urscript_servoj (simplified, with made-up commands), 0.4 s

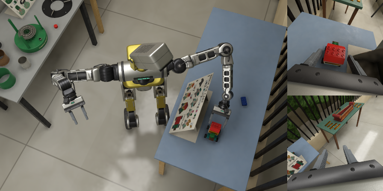R joints 136 95 -85 120 -75 81 12, 374 -356 490, 77 28 -57, 34 -94 0, 50. L joints 61 108 -96 110 -33 20 -75, 357 451 125, 65 -33 -68, -45 -90 1, 82. Torso joints 388. Base. Camera 924 -5 1914, -42 0 -91, 9 100 -4
right: servoj([2.3817, 1.6535, -1.4844, 2.0966, -1.3167, 1.4135, 0.2145])
right: rq_move(139)
left: servoj([1.0574, 1.8799, -1.6829, 1.9203, -0.5732, 0.3477, -1.3160])
left: rq_move(64)
set_torso([0.388])
set_base([0.000, 0.000, 0.0000])

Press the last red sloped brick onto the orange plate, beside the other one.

right: servoj([2.3815, 1.6543, -1.4843, 2.0976, -1.3168, 1.4134, 0.2148])
left: servoj([1.0393, 1.9665, -1.6107, 1.9546, -0.5900, 0.4200, -1.2774])
set_base([0.000, 0.000, 0.0002])
